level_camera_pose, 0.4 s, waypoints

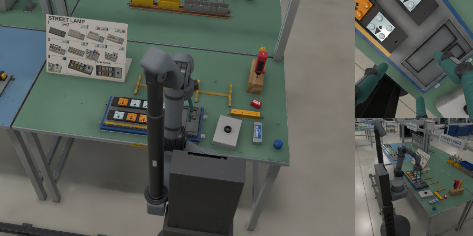R 58 1326 1162, 0 100 1, 16 -1 99, 91. Base. Camera 1453, 3 76 65, 100 -3 0
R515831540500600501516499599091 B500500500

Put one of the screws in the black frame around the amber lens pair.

R527830561502600502534497594041
